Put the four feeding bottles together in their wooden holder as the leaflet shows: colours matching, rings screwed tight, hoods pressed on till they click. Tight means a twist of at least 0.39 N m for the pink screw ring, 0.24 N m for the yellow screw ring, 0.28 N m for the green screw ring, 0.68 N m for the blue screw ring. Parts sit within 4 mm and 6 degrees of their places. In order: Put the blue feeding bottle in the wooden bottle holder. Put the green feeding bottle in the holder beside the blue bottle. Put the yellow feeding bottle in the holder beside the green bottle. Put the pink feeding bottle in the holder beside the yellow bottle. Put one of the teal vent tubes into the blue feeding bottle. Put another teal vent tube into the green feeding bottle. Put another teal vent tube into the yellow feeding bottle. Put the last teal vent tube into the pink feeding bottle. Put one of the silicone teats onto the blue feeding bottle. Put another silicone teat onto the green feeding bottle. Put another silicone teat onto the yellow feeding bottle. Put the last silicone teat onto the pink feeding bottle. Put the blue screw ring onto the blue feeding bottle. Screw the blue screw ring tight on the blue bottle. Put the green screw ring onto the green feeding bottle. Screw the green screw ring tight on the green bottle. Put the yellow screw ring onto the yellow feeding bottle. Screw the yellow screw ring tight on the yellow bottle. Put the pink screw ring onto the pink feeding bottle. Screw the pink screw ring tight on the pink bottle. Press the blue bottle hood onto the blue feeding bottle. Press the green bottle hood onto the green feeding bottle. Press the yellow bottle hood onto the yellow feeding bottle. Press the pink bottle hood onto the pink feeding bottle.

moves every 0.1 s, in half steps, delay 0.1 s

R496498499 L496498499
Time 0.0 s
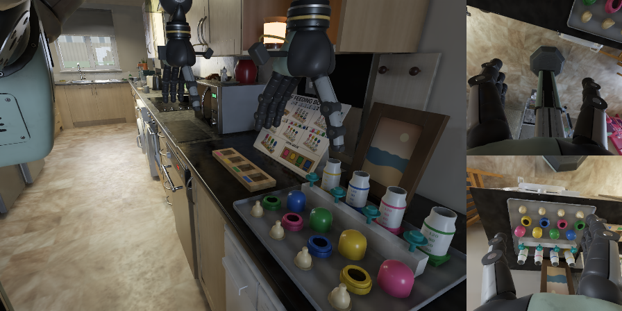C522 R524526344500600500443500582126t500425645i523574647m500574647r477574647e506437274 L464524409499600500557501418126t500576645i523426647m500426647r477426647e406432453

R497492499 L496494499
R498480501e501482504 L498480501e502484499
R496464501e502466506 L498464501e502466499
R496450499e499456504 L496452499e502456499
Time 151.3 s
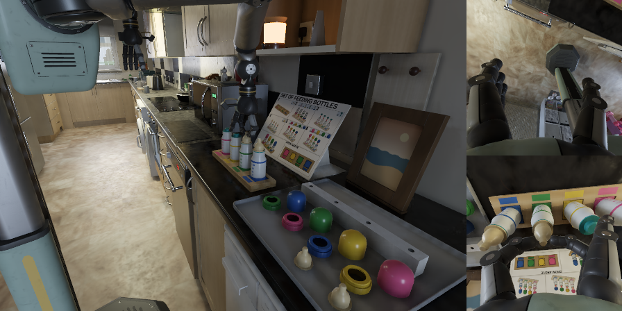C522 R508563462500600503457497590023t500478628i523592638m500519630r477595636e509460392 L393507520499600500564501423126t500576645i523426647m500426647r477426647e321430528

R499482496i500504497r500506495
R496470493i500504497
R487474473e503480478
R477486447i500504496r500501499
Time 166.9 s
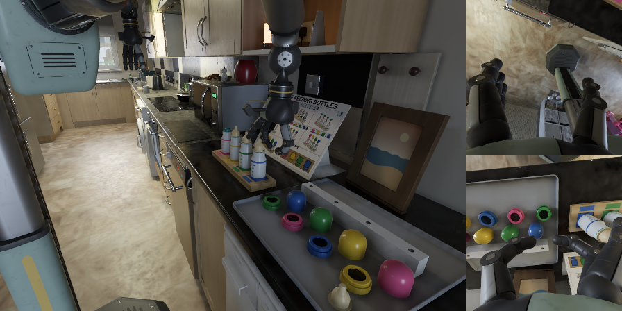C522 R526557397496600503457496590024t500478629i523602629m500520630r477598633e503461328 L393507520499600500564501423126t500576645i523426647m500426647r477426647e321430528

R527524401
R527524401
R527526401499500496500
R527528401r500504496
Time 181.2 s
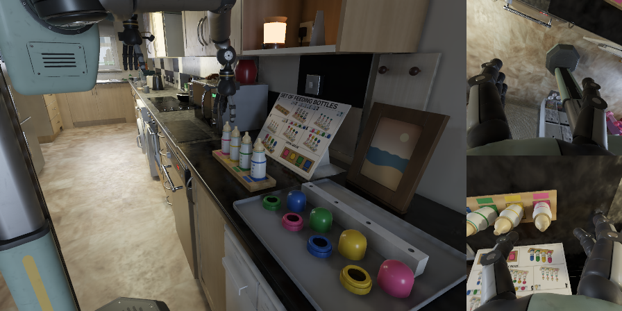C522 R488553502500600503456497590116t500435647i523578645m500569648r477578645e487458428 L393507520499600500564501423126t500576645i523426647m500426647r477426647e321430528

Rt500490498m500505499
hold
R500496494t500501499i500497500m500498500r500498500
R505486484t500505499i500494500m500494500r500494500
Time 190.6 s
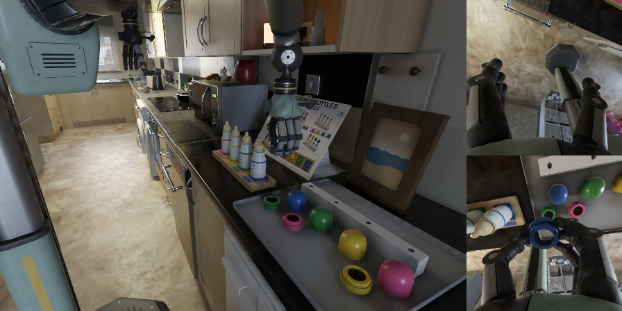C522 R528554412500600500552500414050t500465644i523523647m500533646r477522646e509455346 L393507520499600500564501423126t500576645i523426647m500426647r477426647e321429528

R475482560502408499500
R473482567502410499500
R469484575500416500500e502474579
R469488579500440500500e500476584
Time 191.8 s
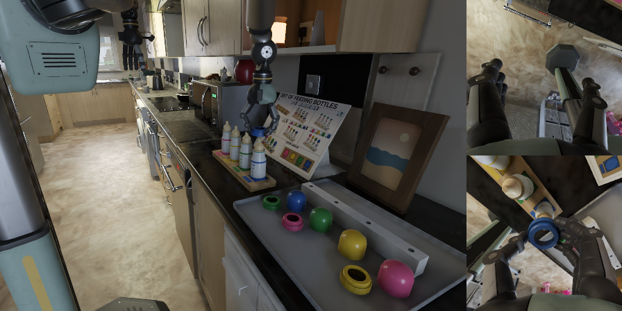C522 R518552441499600500598501480050t500465644i523523647m500533646r477522646e511449373 L393507520499600500564501423126t500576645i523426647m500426647r477426647e321429528

hold
hold
R499500496
R500500494499500498500
hold
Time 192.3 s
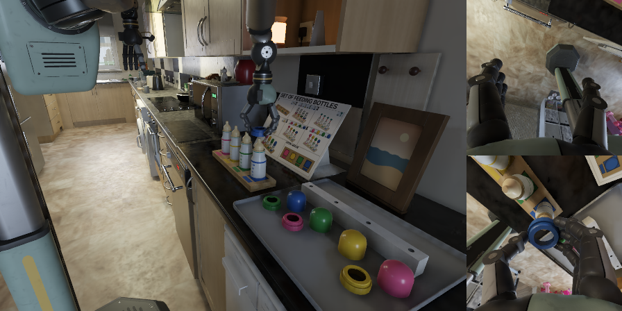C522 R518552440500600500598500480050t500465644i523523647m500533646r477522646e511449373 L393507520499600500564501423126t500576645i523426647m500426647r477426647e321429528

hold
hold
R499514498
R499530498
R499540498
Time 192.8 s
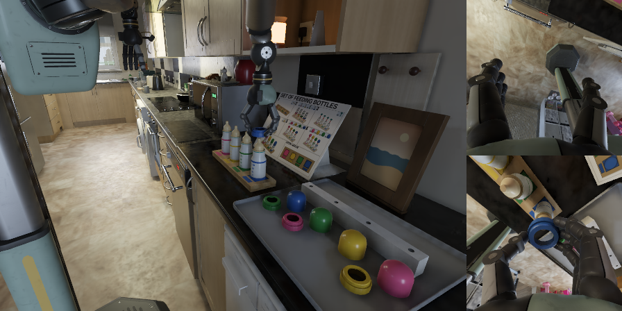C522 R518554440500600500598500480050t500465644i523523647m500533646r477522646e511451374 L393507520499600500564501423126t500576645i523426647m500426647r477426647e321429528

R499540498
R497534497
R499524498
R499512498i500484495
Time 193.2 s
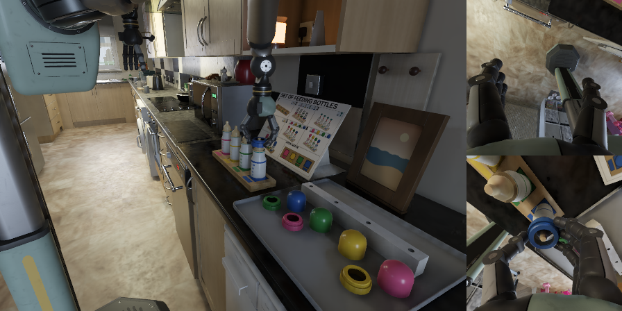C522 R518562440500600500598500480050t500465644i523523647m500533646r477522646e512455375 L393507520499600500564501423126t500576645i523426647m500426647r477426647e321429528

hold
hold
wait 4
R497498499
R496502499
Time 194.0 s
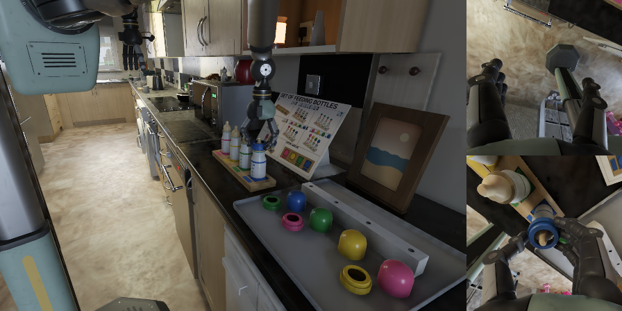C522 R518563441500600500598500480050t500465644i523523646m500533646r477522646e512456375 L393507520499600500564501423126t500576645i523426647m500426647r477426647e321429528

R496506499
R497508497
R499508496
R499510496
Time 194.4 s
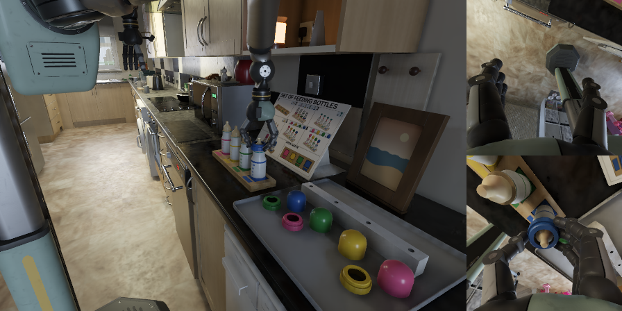C522 R518565441500600500598500480050t500465644i523523646m500533646r477522646e512457376 L393507520499600500564501423126t500576645i523426647m500426647r477426647e321429528

R499510498
R499510498
R499512498
R499514498
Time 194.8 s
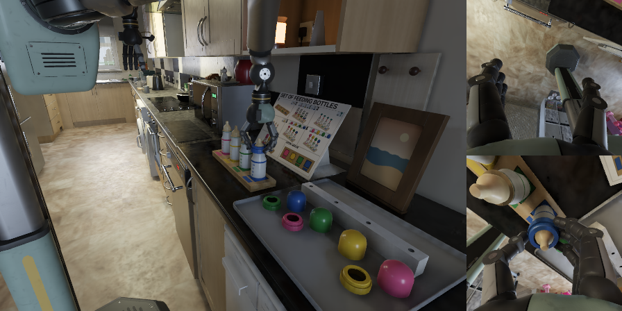C522 R518566441500600500598500480050t500465644i523523646m500533646r477522646e512457376 L393507520500600500564501423126t500576645i523426647m500426647r477426647e321429528

R499514498
hold
hold
hold
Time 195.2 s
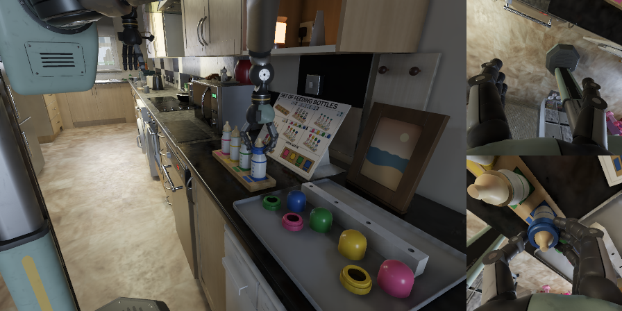C522 R518567441501600501598499480050t500465644i523523646m500533646r477522646e512458376 L393507520500600500564501423126t500576645i523426647m500426647r477426647e321429528

R497514497
R497518497
R499520496
R497516497
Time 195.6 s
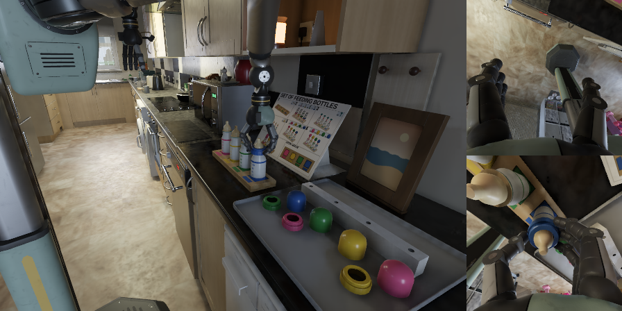C522 R518568441501600500598499480050t500465644i523523646m500533646r477521646e512458377 L393507520499600500564501423126t500576645i523426647m500426647r477426647e321429528

Ri500486496m500485497
R501500497500500500500
R499500498
R499502498
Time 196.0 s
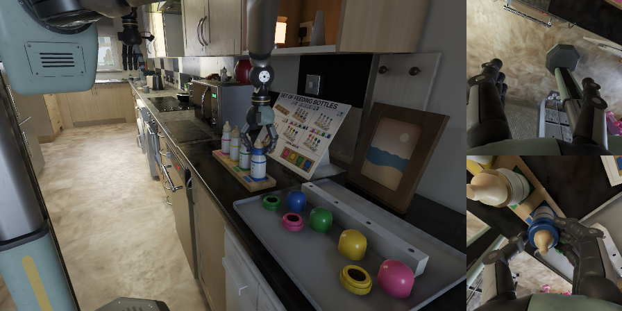C522 R518568441501600500598499481050t500465644i523523646m500533646r477521646e512458377 L393507520500600500564501423126t500576645i523426647m500426647r477426647e321429528

hold
hold
hold
R499502498501502502500
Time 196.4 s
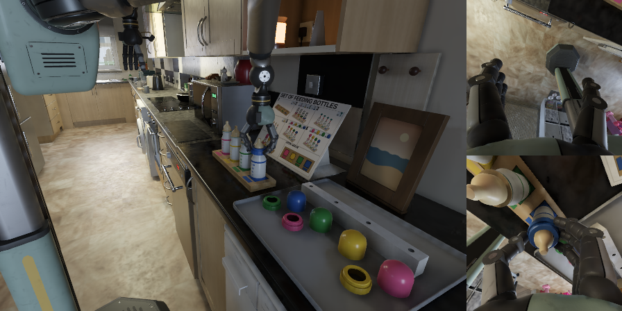C522 R518568441501600500598499480050t500465644i523523646m500533646r477521646e512458376 L393507520499600500564501423126t500576645i523426647m500426647r477426647e321429528

R497502497501526502500
R497502497501562502500
R496502495501584502500
R496502495498590501500
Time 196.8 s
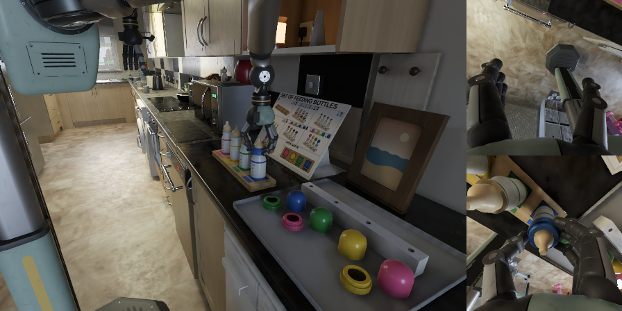C522 R518568441500600501588500453050t500465644i523523646m500533646r477522646e512461375 L393507520499600500564501423126t500576645i523426647m500426647r477426647e321429528

R496502495498592501500
R494502496500592500500
R494500496501592502500
R497502497501592502500
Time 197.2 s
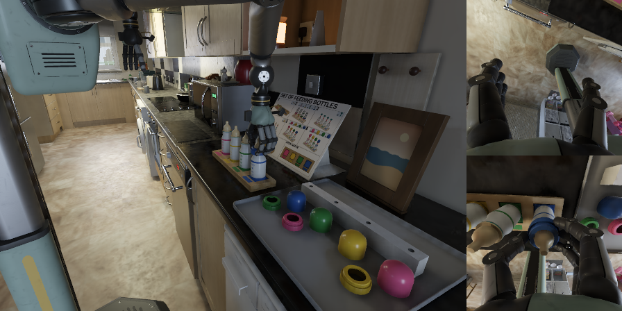C522 R517568441500600500539500408050t500465644i523523646m500533646r477522646e513465373 L393507520499600500564501423126t500576645i523426647m500426647r477426647e321429528

R497502497500590500500
R497502497498590501500
R497502497499590503500
R497502497500590500500
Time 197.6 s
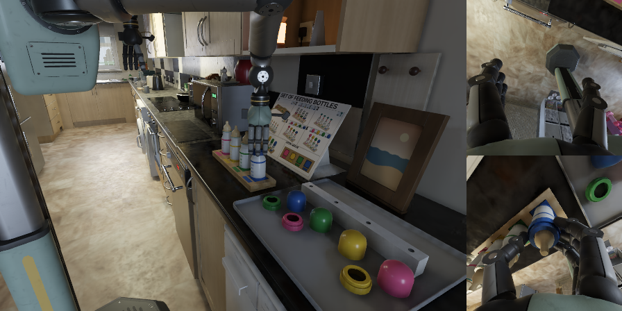C522 R517568441500600500473500404050t500465644i523523646m500533646r477522646e513469372 L393507520499600500564501423126t500576645i523426647m500426647r477426647e321429528

R497502497500590500500
R497502497499590503500
R497502497499590503500
R497502499498590501500
